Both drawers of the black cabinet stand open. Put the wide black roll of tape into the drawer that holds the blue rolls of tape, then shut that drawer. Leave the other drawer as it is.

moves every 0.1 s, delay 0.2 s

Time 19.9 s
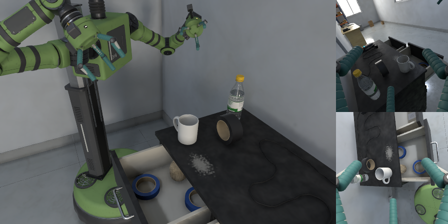C533 R458569405561573470436524427102e368565402 L526574507494511401402479504102e496615603

hold
R503501500
R508503500500500501500
R518508500500501503500
R530513500501502506500
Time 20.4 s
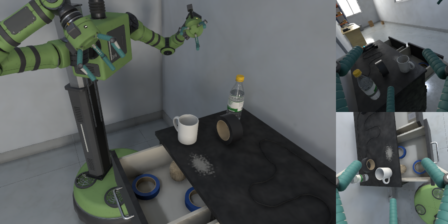C533 R459569405561573470436524427102e369565402 L526574507494511401402479504102e496615603

R540517501501502508500
R546520502501502509500
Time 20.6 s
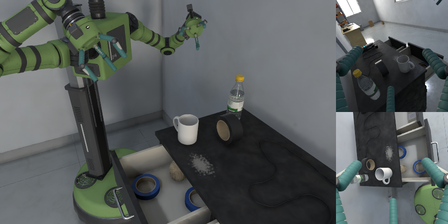C533 R461570405560574470435523427102e374564399 L526574507494511401402479504102e496615603

R549521503501502508500e604535470 Le500500500
R553523506502503509500e601529483 Le500500500
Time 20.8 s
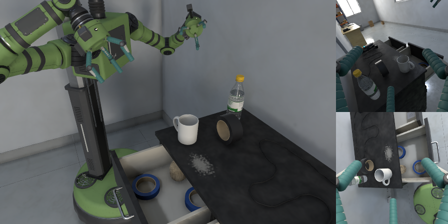C533 R467572405556577470434520428102e388567392 L526574507494511401402479504102e496615603

R558524511502503510500e591515494 Le500500500
R563525516501503510500e583503502 Le500500500
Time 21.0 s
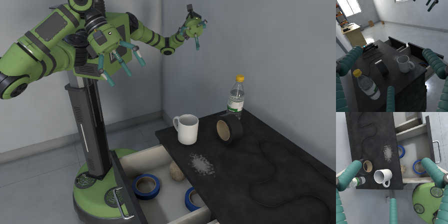C533 R475576405553580470432518429102e404573388 L526574507494511401402479504102e496615603

R566525519500504509500e573493508 Le500500500
R567525522500505507500e566487513
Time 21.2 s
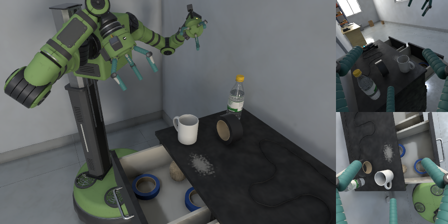C533 R484579407548583471430516430102e418575388 L526574507494511401402479504102e496615603

R566524524499507505500e559482515
R564523527499507503500e557479520
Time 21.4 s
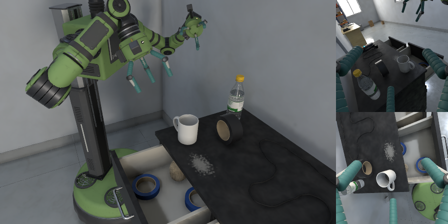C533 R494583410542585470428512432102e428573389 L526574507494511401402479504102e496615603

R563523530498508502500e556474525
R562522534498508502500e555472530
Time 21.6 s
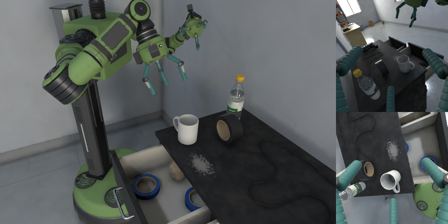C533 R504587414539587468425510435102e438570392 L526574507494511401402479504102e496615603

R562521536499508502500e557476536
R561520537499508502500
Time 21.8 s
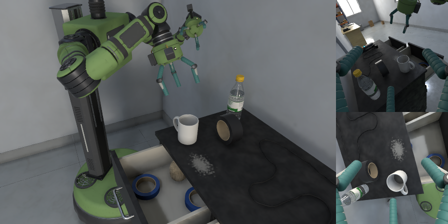C533 R514591418536587466422508438102e447566396 L526574507494511401402479504102e496615603

R560520538499508502500
R560521539499508502500
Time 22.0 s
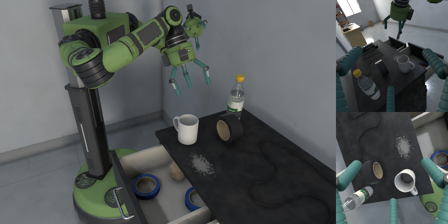C533 R523594424533587463419506441102e456563403 L526574507494511401402479504102e496615603

R560522539500507502500
R558527536500507502500
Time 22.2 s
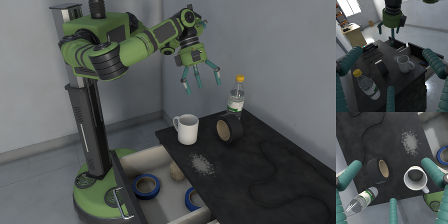C533 R532597429530587461417504445102e465562411 L526574507494511401402479504102e496615603

R555534532501507502500
R544541523500507502500
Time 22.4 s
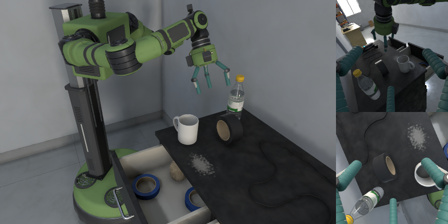C533 R542600435527588460414502449102e473563420 L526574507494511401402479504102e496615603

R532546513500506501500
R519541504500505501500
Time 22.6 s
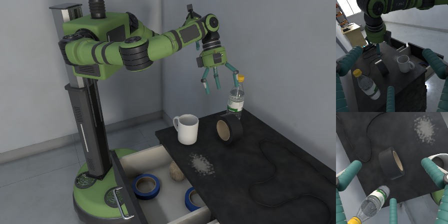C533 R550605440523588459412501452102e479565430 L526574507494511401402479504102e496615603

R510533499501503500500
R505520498
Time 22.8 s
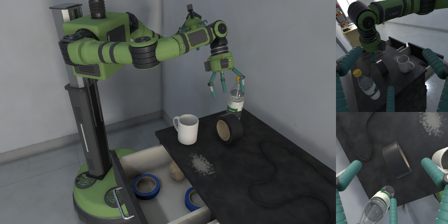C533 R555612443521588457411499455102e482569435 L526574507494511401402479504102e496615603

hold
hold
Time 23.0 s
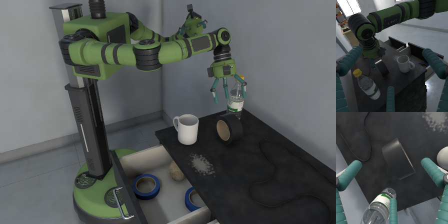C533 R556617442520588457410499457102e482571436 L526574507494511401402479504102e496615603

hold
hold
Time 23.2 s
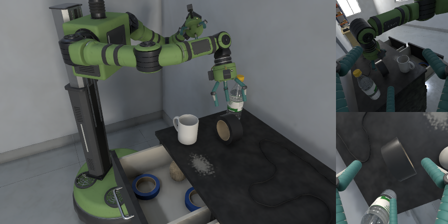C533 R557618442520588458410500457102e482571436 L526574507494511401402479504102e496615603

R500506499
R501513498
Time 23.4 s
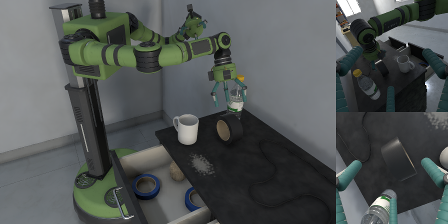C533 R557618442520588458410500457102e482571436 L526574507494511401402479504102e496615603

R502525496
R504535494
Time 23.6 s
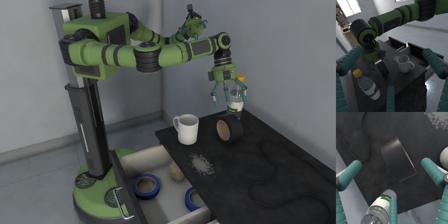C533 R557620442520588458410500457102e482572436 L526574507494511401402479504102e496615603

R504539493
R503539493
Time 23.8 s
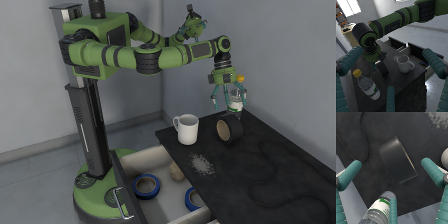C533 R557624441520588458410500457102e482574436 L526574507494511401402479504102e496615603

R502532494
R501524496500500500460
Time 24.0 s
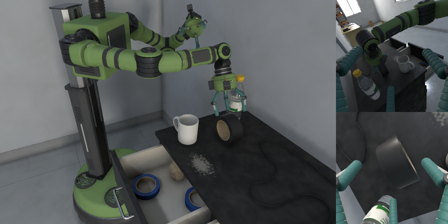C533 R558630440520588458410500457102e482577436 L526574507494511401402479504102e496615603

R499514497500500500460
R498507498500500500460
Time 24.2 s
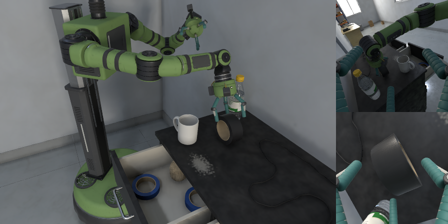C533 R558635439520588458410500457098e482580436 L526574507494511401402479504102e496615603

R498502498500500500477
hold
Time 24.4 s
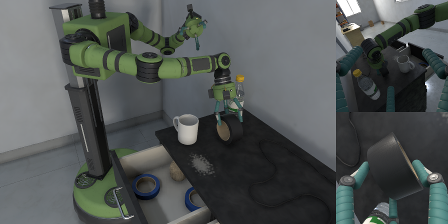C533 R558636439520588458410500457067e482581436 L526574507494511401402479504102e496615603

hold
hold
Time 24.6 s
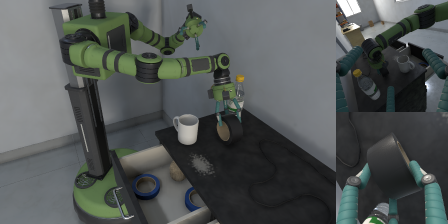C533 R558636439520588458410500457067e482581435 L526574507494511401402479504102e496615603

R500497499
R499490499
R498478495
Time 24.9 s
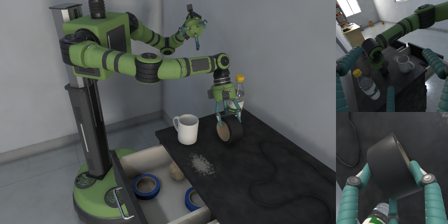C533 R558636439521588458410500457067e482581435 L526574507494511401402479504102e496615603

R495466490
R486465475499500499500
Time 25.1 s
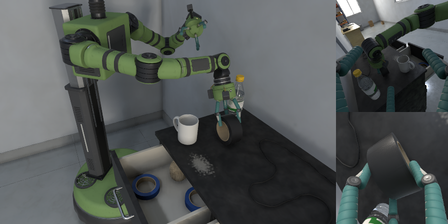C533 R557635439520589458410500457067e482580435 L526574507494511401402479504102e496615603

R477470460
R469480447
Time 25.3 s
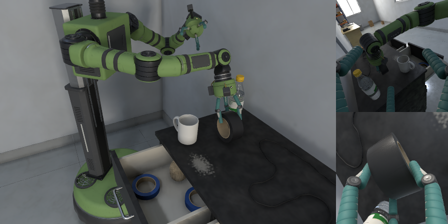C533 R556629436520588458410500457067e481577432 L526574507494511401402479504102e496615603

R464488441499500500500
R459494441
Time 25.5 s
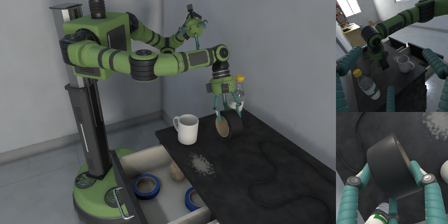C533 R552625429521588457410500457067e477575424 L526574507494511401402479504102e496615603

R454498444499499500500
R449501449
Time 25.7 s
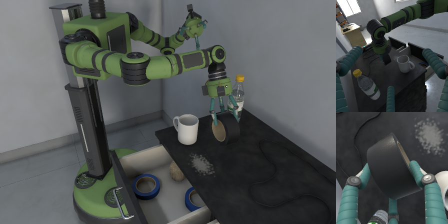C533 R546624419521588457410500457067e471574416 L526574507494511401402479504102e496615603

R445504452
R441506456499500500500
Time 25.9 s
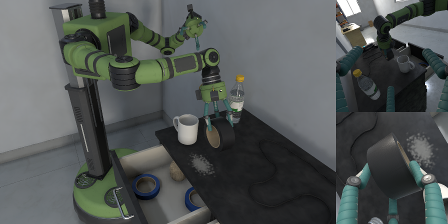C533 R539624411521588457410500456067e463574407 L526574507494511401402479504102e496615603

R440507459
R438508461e437499467
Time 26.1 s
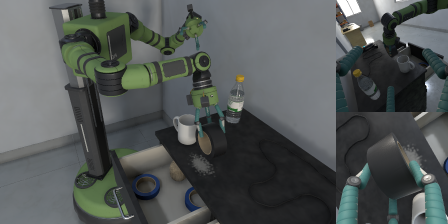C533 R530625404522588457410500456067e454575400 L526574507494511401402479504102e496615603

R438508462499500500500
R438509462
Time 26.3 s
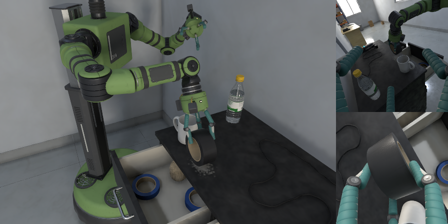C533 R521626398522587456410500456067e444576395 L526574507494511401402479504102e496615603

R439508463499499500500
R444508466
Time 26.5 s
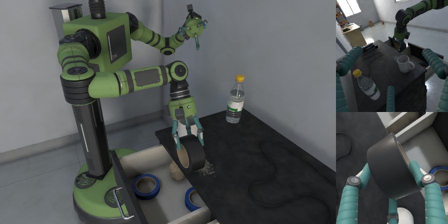C533 R512628392522587456410501456067e434575391 L526574507494511401402479504102e496615603

R451507471
R464505478
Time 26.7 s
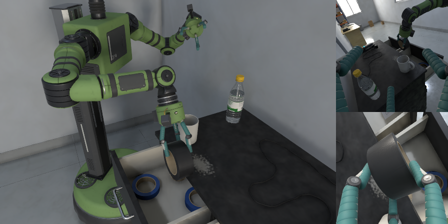C533 R502629386523587456411501455067e423576388 L526574507494511401402479504102e496615603

R475503485499500501500
R486501492
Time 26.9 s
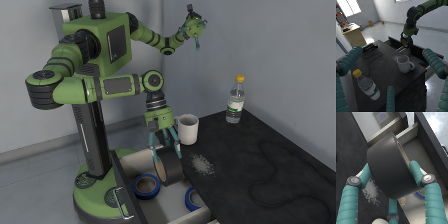C533 R496630382523587456411500455067e416576388 L526574507494511401402479504102e496615603

hold
hold
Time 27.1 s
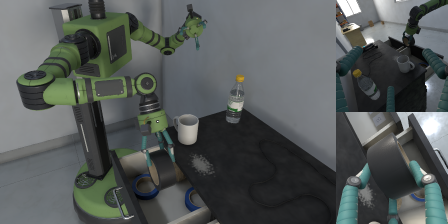C533 R493630380522587455411500455067e413576388 L526574507494511401402479504102e496615603

hold
R500499500
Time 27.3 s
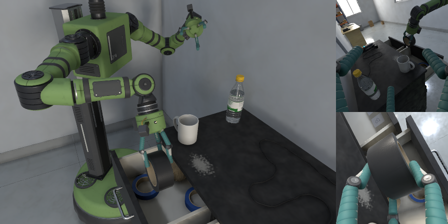C533 R492631380522587455411499455067e412576388 L526574507494511401402479504102e496615603

hold
R500500500
R501505500
R501512500500500499500
R502525500
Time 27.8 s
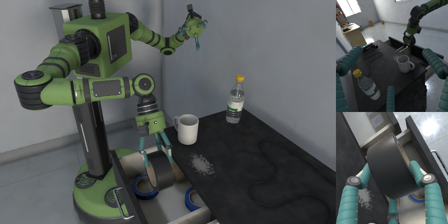C533 R492631380522587455411499455067e412576388 L526574507494511401402479504102e496615603

R502538500
R502549500500500499500
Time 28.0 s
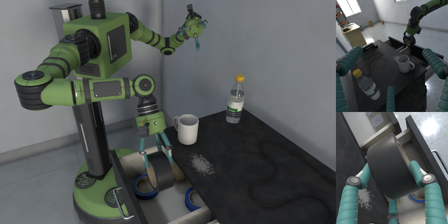C533 R492632380522587455411500455067e412577388 L526574507494511401402479504102e496615603

R501556500
R500560500
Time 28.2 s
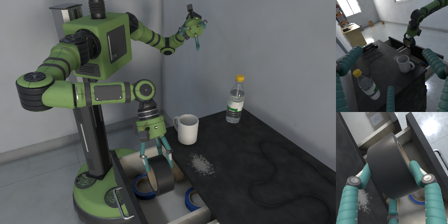C533 R493638380523587455411500455067e413579388 L526574507494511401402479504102e496615603

R500561500e514515502
R499561500
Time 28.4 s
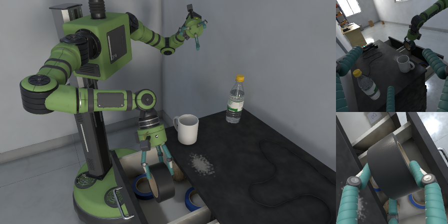C533 R493647379523586455411501455067e415581388 L526574507494511401402479504102e496615603

R500559500
R499553501
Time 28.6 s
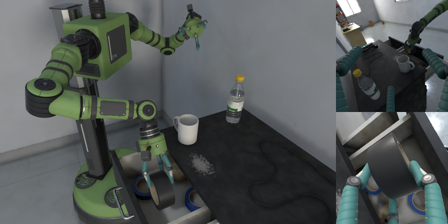C533 R493657379523586455411501455067e417584388 L526574507494511401402479504102e496615603

R499545501
R499535501
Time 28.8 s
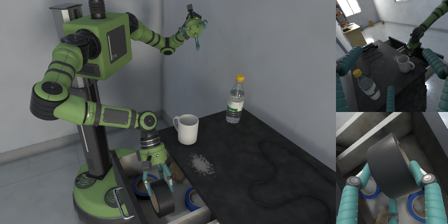C533 R493666379523586455411501455067e420587389 L526574507494511401402479504102e496615603

R499526500
R500518501
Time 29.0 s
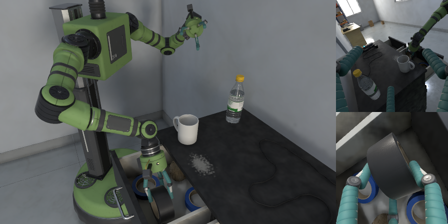C533 R493674379523586455411501455067e422589390 L526574507494511401402479504102e496615603

R500512500
R500507501
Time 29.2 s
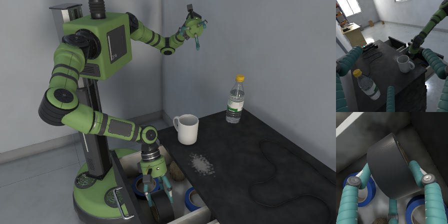C533 R493678379523586455411501455067e423591390 L526574507494511401402479504102e496615603

hold
hold
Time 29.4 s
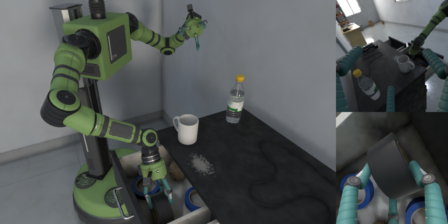C533 R493680379523586456411501455067e424592390 L526574507494511401402479504102e496615603

hold
R500500500500500500533
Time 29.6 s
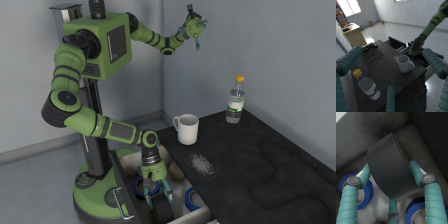C533 R493680379523586455411501455067e424592390 L526574507494511401402479504102e496615603

hold
hold
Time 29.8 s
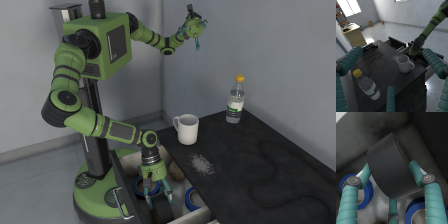C533 R493680379523586455411501455071e424592390 L526574507494511401402479504102e496615603

hold
hold
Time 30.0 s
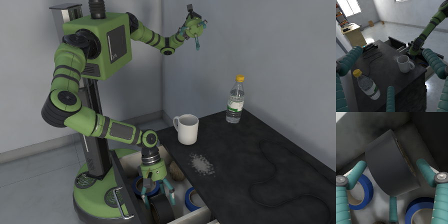C533 R493680380524586455411501455101e424592390 L526574507494511401402479504102e496615603

hold
R499498500
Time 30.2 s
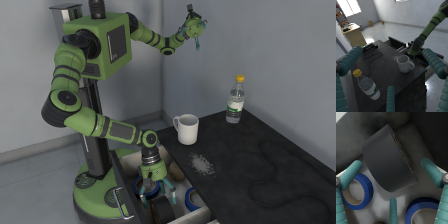C533 R493680379524586455411501455100e424592390 L526574507494511401402479504102e496615603

R499494500
R500485500
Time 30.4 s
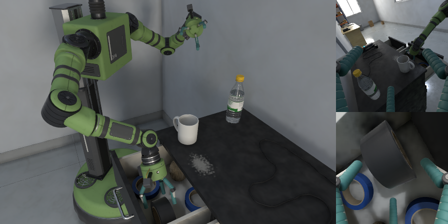C533 R493680379523586455411501455100e424592390 L526574507494511401402479504102e496615603

R500474500
R501460500501499499500
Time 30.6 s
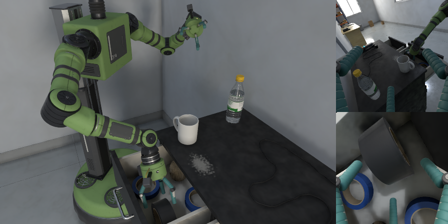C533 R493679379523586455411501455100e423591390 L526574507494511401402479504102e496615603

R500446500502499497500
R492439498504498494460
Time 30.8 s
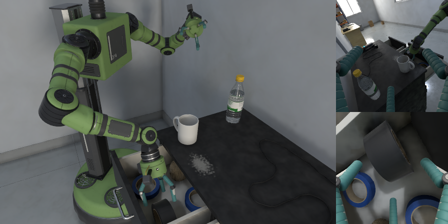C533 R493674379524586456411501455100e421589390 L526574507494511401402479504102e496615603

R477440496507497491460
R459452493510496489460
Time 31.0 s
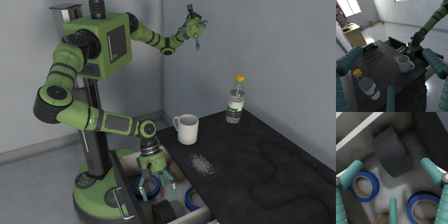C533 R493665379526586457411504454098e416585388 L526574507494511401402479504102e496615603

R444469491512495488460
R433484489513495488460
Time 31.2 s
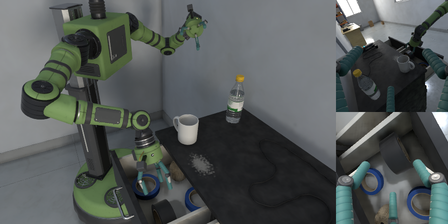C533 R488656378531587461412511453059e406581388 L526574507494511401402479504102e496615603

R428494489514495489464e414475528
R427501489515495491500e425477532
